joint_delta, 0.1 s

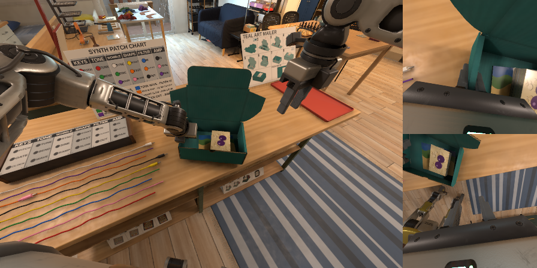R joints 98 41 -86 95 98 -97 20, 467 -176 269, 1 3 -100, 58 -82 -2, 40. L joints 91 28 -124 98 51 -53 93, 516 135 43, 47 3 -88, 4 -100 -1, 9. Torso joints 463. Base. Head 8 48. Camera 118 11 514, 66 9 -74, 14 -99 0

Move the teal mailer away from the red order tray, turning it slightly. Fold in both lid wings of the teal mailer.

R492472502454490506395500 L471500505484473513508491 T501 B500500500
